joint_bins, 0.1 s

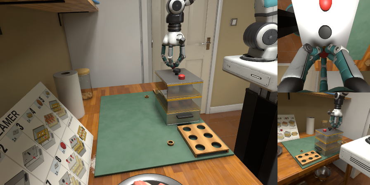R joints 9 2 125 0 53 45, 455 -63 248, 0 -1 -100, 58 -81 1, 21, tips 0 -18 145, 17 -5 146, 11 15 146, -11 15 146, -18 -6 146. Torso joints 773. Base. Camera 751 756 459, -14 -91 -38, -99 16 -4

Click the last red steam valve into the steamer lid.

128 128 128 128 128 128 31 128 128 128 128 128 128 128 128 128 128 128 128 128 128 128 128 128 128 128
